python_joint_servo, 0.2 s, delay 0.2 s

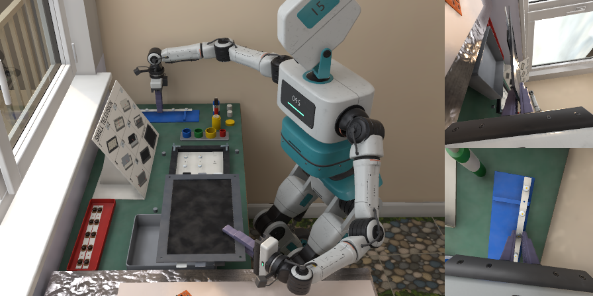R joints 82 74 -90 48 -86 83 -1, 412 -683 764, 0 0 -100, -42 -91 0, 16. L joints 25 40 0 69 -55 83 -171, 545 279 897, 34 -94 0, 0 0 100, 7. Torso joints 251. Base. Camera 1020 1228 1949, -35 -73 -58, -90 44 -1
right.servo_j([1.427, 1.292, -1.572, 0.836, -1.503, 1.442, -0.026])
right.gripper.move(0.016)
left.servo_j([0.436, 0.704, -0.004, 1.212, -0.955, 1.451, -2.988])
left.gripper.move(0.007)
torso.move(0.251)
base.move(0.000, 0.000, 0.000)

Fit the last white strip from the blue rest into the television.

right.servo_j([1.509, 1.308, -1.546, 0.858, -1.556, 1.534, -0.015])
right.gripper.move(0.000)
left.servo_j([0.432, 0.694, 0.004, 1.205, -0.940, 1.455, -2.999])
left.gripper.move(0.000)
base.move(0.000, 0.000, -0.001)
